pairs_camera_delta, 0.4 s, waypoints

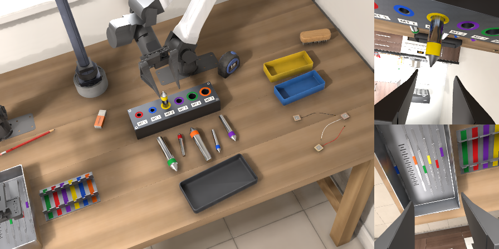R -446 195 1194, 12 61 78, 94 -33 11, 75. L -52 -97 1359, 44 88 -17, 90 -41 16, 57. Camera 1154, -9 -59 -80

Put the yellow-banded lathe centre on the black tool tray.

L: position x=-15 y=+5 z=+26 rotation rx=-1.4 ry=-0.8 rz=+0.7
